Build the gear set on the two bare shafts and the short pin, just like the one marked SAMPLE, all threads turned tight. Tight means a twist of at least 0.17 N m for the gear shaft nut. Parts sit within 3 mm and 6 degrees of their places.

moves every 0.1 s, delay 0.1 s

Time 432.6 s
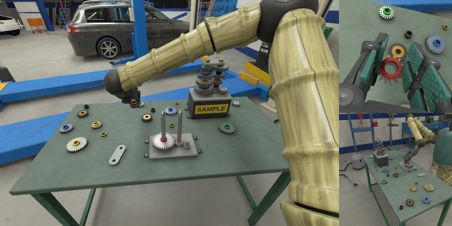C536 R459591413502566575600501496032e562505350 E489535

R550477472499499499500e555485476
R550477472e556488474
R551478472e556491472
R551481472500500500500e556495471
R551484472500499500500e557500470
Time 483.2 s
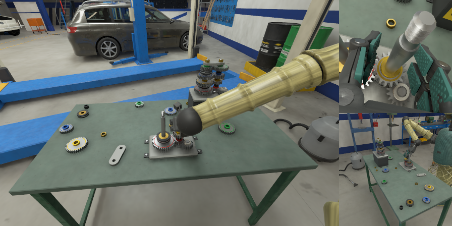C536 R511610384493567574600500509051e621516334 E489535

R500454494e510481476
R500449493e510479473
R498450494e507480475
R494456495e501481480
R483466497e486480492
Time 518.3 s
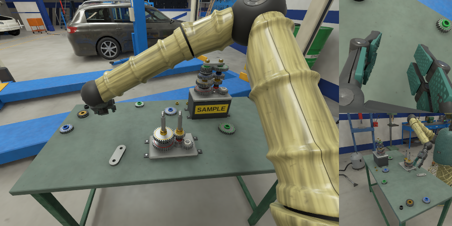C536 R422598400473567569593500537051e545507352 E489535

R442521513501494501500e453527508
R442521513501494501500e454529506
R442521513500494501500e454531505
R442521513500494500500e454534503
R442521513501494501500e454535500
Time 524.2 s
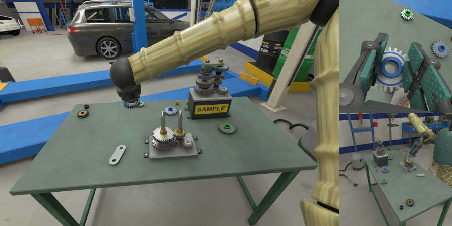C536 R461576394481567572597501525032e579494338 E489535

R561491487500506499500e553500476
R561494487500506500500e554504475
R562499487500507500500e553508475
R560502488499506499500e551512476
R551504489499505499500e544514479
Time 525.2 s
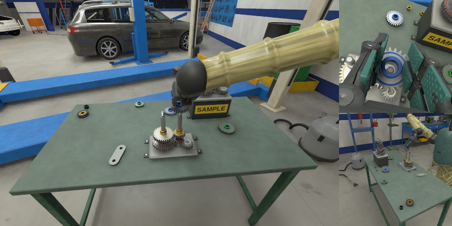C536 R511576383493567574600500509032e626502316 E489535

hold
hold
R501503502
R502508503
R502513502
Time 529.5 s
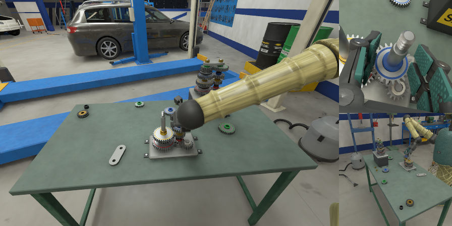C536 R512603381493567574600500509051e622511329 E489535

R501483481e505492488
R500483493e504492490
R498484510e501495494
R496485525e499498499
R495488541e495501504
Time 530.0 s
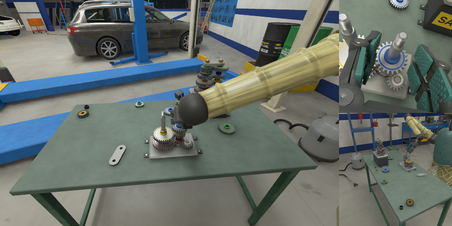C536 R511594378493567574600500509051e624507324 E489535

R494489552e491502508
R492492559501500500500e488504513
R492496561e485505517
R492503561e483508520
R492510561e481511523
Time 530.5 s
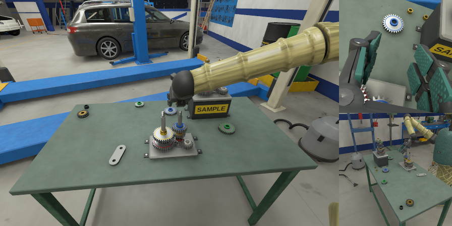C536 R508590407494567574600500508051e619508329 E489535

R492519558e479515526
R493527556e479519527
R494534552e478522528
R494537549e479525528
R494540547e478527527
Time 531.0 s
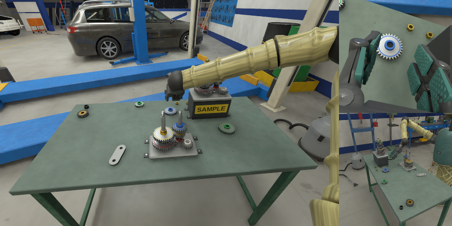C536 R505603437494567574600500508051e607516343 E489535

R494541543e479528525
R495537537e481527522
R496529529
R498520519
R498512511
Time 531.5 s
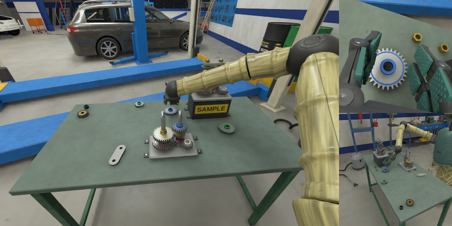C536 R502622458494567574600500508051e596529355 E489535

R499505505
hold
hold
hold
R499504500
R499509500
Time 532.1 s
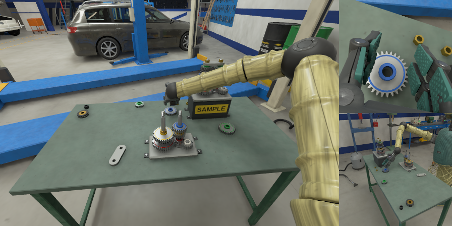C536 R502624460494567574600500509051e594531357 E489535

R500517500e499511505
R500521500e500514506
R500519500
R499512500
R499505499
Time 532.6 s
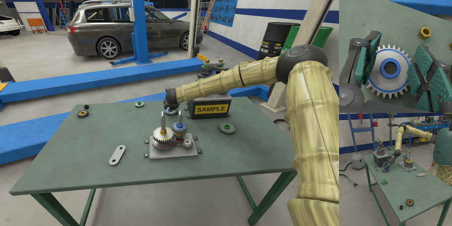C536 R502633460494567574600500509051e593536359 E489535

R500501499
hold
hold
R500500500500500500471
hold
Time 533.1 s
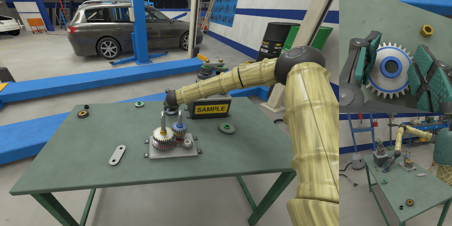C536 R502634460494567574600500509051e593537360 E489535

hold
hold
R499498500
R499494500
R499486499
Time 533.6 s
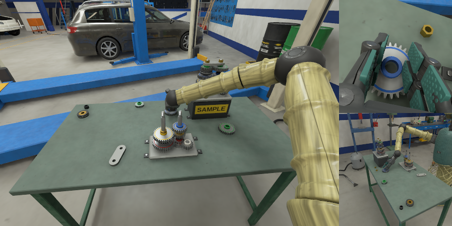C536 R502634460494567574600500509032e593537359 E489535

R499473494e505485492
R498462487e509480488
R497457477e511476485
R495456467e512472482
R494454459e513470480
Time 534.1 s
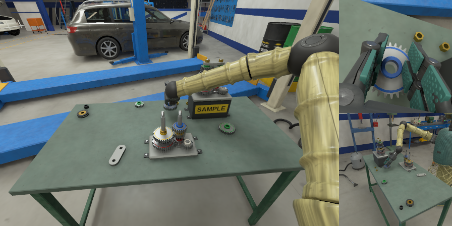C536 R501618453494567574600500509032e596529355 E489535

R494452456e513469478
R494451455e512469476
R494452454e511470475
R493454451e510472475
R493457448e509473475
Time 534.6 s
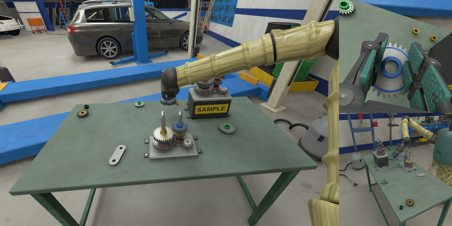C536 R498594429494567574600500509032e603513343 E489535

R493464445e507475476
R492469442e505476477
R492476440e503478478
R492482440e500479480
R493489446e498483484
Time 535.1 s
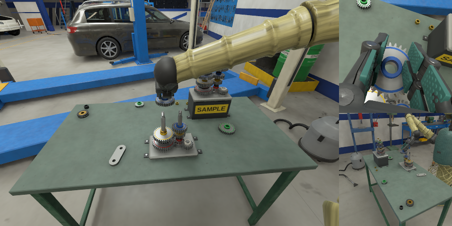C536 R494578399493567574600500509032e607500330 E489535

R494493456e496486488
R496497469e496491493
R497498481e497494496
R498499491e498498498
R499499497
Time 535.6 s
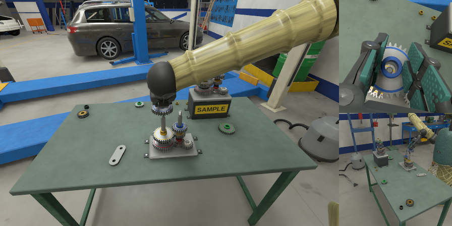C536 R492576381493567574600500509032e606493324 E489535

hold
R500498499
R500499499
R501502502
R502507504
R501512503
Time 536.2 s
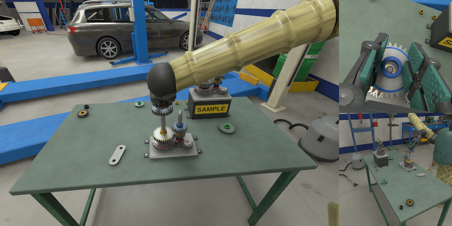C536 R492577382493567574600500509032e606494325 E489535

R500515500
R500517499
R500520498e496509511
R500528498e494513516
R500534499e491514518
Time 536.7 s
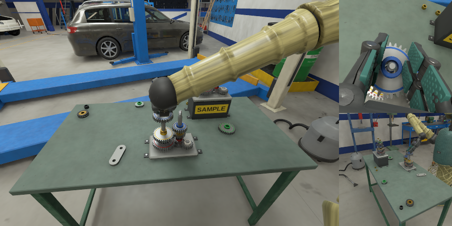C536 R493587383493567574600500509032e604497329 E489535

R500534499e490514518
R500529498e491513515
R500520498
R500512499
R500504499
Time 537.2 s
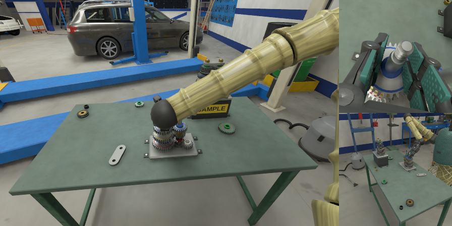C536 R493603382493566574600500509032e600504338 E489535

hold
hold
R500498499500500500500
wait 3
R500500500500500500512
hold
hold
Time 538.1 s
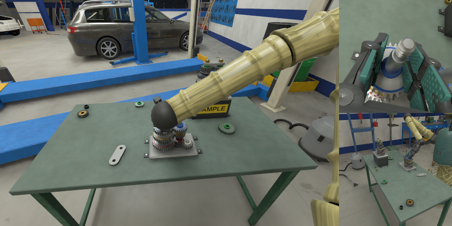C536 R493604383493566574600500509037e599504338 E489535

hold
hold
hold
R500498495500500500512
R500495488
R501489480
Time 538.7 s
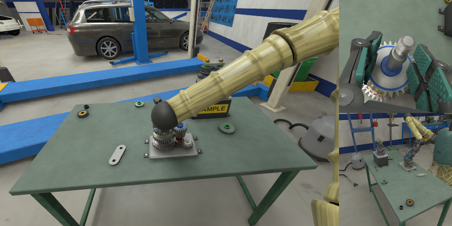C536 R493603381493566574600500509056e599504338 E489535

R501485474e503489489
R497486474e499489491
R490489479499499499500e491488494
R479493488499498499500e480490501
R468497495500497500500e470493508
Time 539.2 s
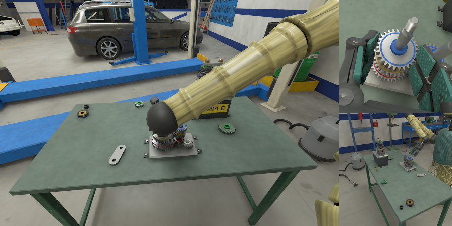C536 R490597369493567574600500510056e598498334 E489535

R457501502500496500500e460495513
R449502506500495500500e454498515
R445504513500495500500e453503517
R444507520500494500500e455509519
R446510526500494501500e459513519
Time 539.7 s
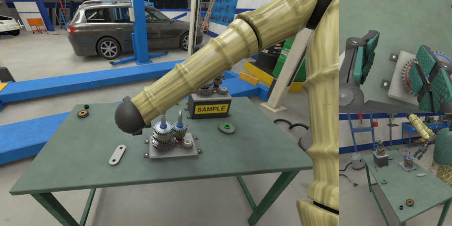C536 R465598373488567573598499517056e576496340 E489535

R449511531500494501500e463516518
R450511534500493501500e466518517
R451512536500493501500e468520517
R453512536501494501500e468522516
R453512537501494501500e468522515
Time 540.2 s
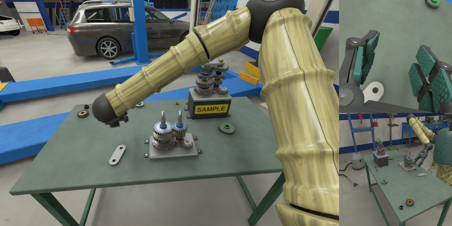C536 R437604391480567571596500528056e555505350 E489535

R453512537501494501500e468523513
R453513537500494501500e467525512
R454513537500494501500e467526511
R454512538501494501500e467527510
R453512538501494501500e465529509
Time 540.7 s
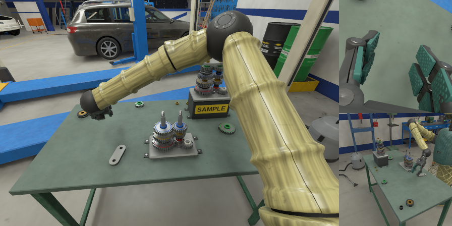C536 R412611411472568568593500538056e536517357 E489535

R453513537501494501500e465531508
R453512537501494501500e464532506
R453512538501494501500e462535504
R454512538501494501500e461538502
R454512537501494501500e460542500
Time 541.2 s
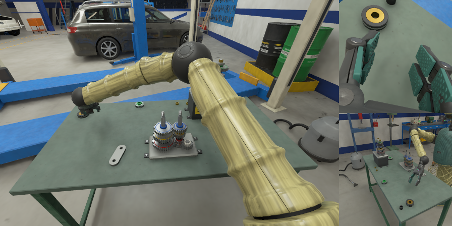C536 R386618431465568565588500547056e515534360 E489535

R454512537501494501500e458546497
R456511536502494501500e457548494
R462510531502495501500e459546491
R470507525501496501500e463542489
R480505518
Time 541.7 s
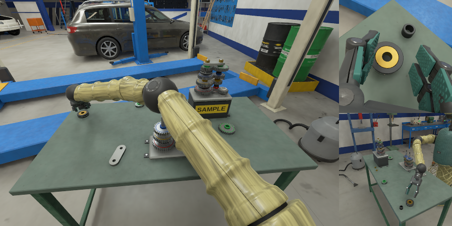C536 R364625449459568561583500556056e492559357 E489535

R489503512502499501500
R495500506
R500499503
R501500501
hold
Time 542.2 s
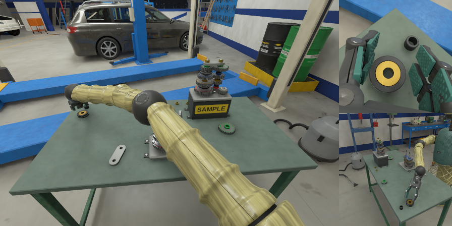C536 R359626453458567561582500557056e483568354 E489535

hold
hold
hold
R501499501
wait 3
R500506499500500500526
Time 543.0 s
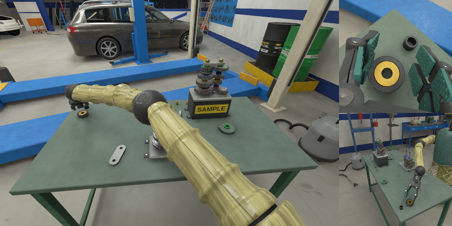C536 R359625453457567561582500557056e484568354 E489535

R500512499
R500521500
R500526500
R500523500
R500514500
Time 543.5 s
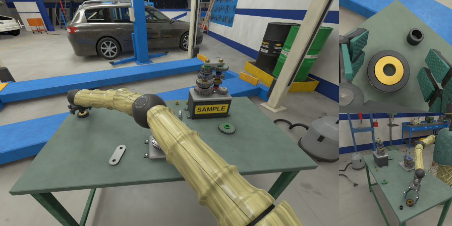C536 R359634453457567561582500557082e483572354 E489535

R500506499
hold
hold
hold
R500500500500500500475
hold
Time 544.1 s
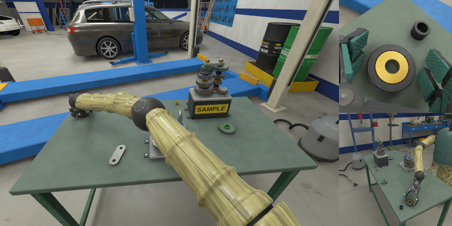C536 R359638453457567561582500557082e482574353 E489535

hold
hold
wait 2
R500496500
R500491500e502499502
R503482498
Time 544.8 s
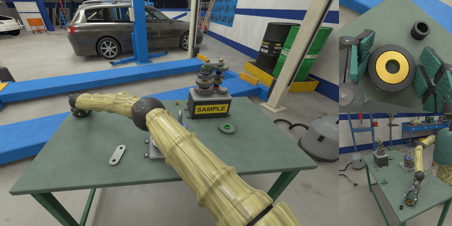C536 R359638453457567561582500557067e482574353 E489535

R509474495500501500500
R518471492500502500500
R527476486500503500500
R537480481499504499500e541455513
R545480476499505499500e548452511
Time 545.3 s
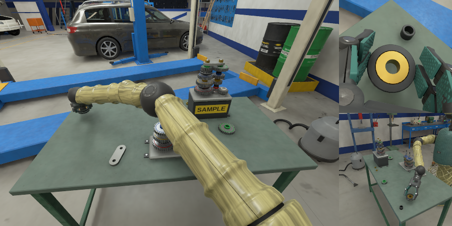C536 R366627449459566563584500555067e492560357 E489535

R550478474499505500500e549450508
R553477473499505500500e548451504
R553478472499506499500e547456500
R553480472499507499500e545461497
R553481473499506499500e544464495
